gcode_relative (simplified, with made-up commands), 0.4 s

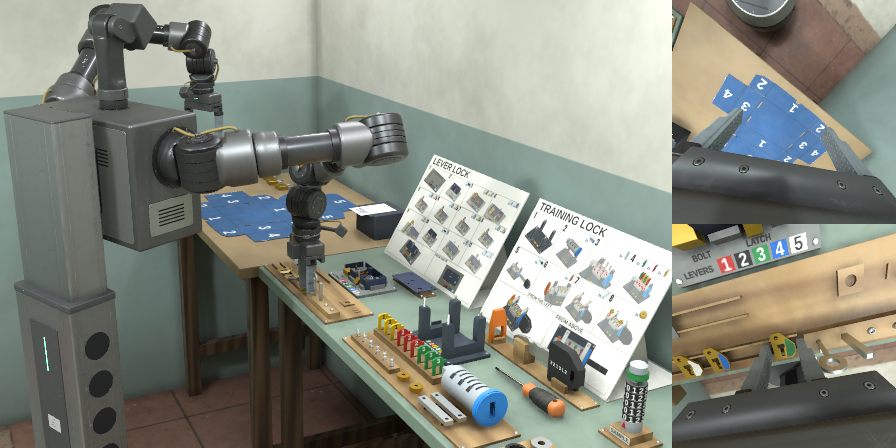R 362 -277 830, 0 0 -100, -44 -90 0, 35. L 561 292 1088, 0 0 -100, 0 100 0, 110. Base. Camera -1047 -1542 1609, 73 61 -31, 64 -77 0

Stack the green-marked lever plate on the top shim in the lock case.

T1 G91 G1 X0.0 Y-0.2 Z-4.0 A0.0 B0.0 C0.0 S20.9
